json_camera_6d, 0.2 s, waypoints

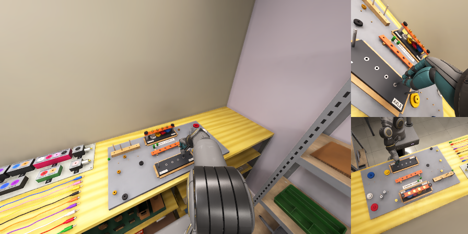R 45 194 672, 0 84 55, -44 -49 75, 0, tips 12 32 104, 20 42 106, 5 41 105. Base. Camera 625, 0 -83 -55
{"arm": {"position": [0.045, 0.194, 0.672], "rotation": [-0.897, 0.244, -0.369, -0.442, -0.493, 0.750], "gripper": 0.000, "thumb": [0.012, 0.032, 0.104], "index": [0.020, 0.042, 0.106], "middle": [0.005, 0.041, 0.105]}, "base": [0.000, 0.000, 0.000]}

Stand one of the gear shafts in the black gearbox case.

{"arm": {"position": [0.044, 0.197, 0.673], "rotation": [-0.897, 0.243, -0.368, -0.441, -0.493, 0.750], "gripper": 0.000, "thumb": [0.013, 0.034, 0.104], "index": [0.020, 0.041, 0.105], "middle": [0.005, 0.040, 0.105]}, "base": [0.000, 0.000, -0.001]}
